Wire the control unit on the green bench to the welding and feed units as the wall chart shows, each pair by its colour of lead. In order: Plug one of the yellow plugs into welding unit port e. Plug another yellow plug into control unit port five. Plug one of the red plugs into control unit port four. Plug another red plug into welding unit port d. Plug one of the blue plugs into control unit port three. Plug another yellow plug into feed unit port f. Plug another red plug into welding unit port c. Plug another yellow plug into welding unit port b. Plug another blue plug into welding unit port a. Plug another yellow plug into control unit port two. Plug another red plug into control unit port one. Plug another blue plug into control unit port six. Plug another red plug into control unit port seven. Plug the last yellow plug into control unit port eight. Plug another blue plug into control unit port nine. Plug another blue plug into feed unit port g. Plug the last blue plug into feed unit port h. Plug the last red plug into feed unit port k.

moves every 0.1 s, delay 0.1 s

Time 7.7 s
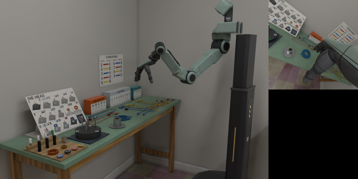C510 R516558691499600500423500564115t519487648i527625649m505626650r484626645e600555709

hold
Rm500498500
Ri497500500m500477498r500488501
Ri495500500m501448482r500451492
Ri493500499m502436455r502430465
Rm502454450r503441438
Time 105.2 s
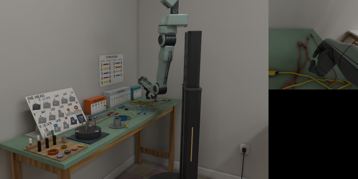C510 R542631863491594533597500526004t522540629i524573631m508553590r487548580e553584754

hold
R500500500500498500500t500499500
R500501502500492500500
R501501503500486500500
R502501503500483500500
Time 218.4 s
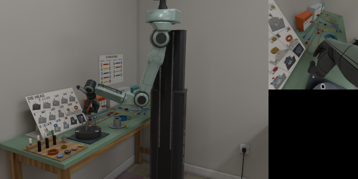C510 R414616675459591505546516587010t523535629i523577630m507552589r486549579e510583648

B500500495
B501500489
B502500482
B503500475
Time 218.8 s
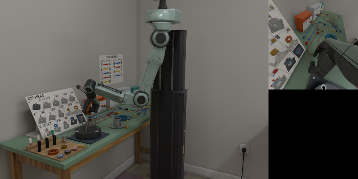C510 R414616679459591506548516586010t523535629i523577630m507552589r486549579e509583649

B503500469
R500500501 B504500463
B505499458
B505499453
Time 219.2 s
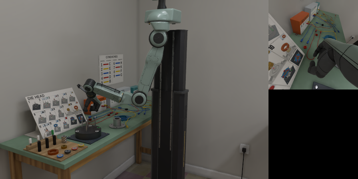C510 R415616691460591510557516581010t523535629i523577630m507552589r486549579e506583652

R500500500 B506499448
B506499444
B507499441
B507499439
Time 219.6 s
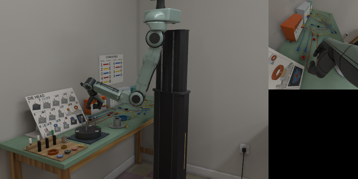C510 R419616710462591517569516570010t523535629i523577630m507552589r486549579e503583657

B507499436
B507499434
B507499433
B508499432
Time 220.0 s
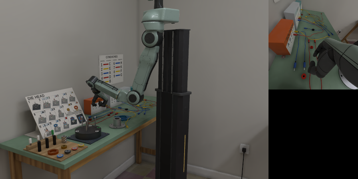C510 R429616733466591524582516555010t523535629i523577630m507552589r486549579e500583664

B508499433
B507499433
B507499434
B507499436
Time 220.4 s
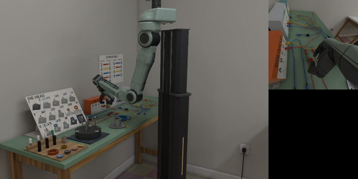C510 R443616753472591530591516537010t523535629i523577630m507552589r486549579e498583672

B507499439
B506499442
B506499445
B505499449
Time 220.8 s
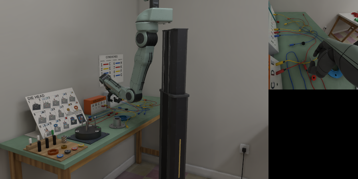C510 R459616769478591535597516519010t523535629i523577630m507552589r486549579e498583678

B505499453
B504499458
B504499464
B503499469
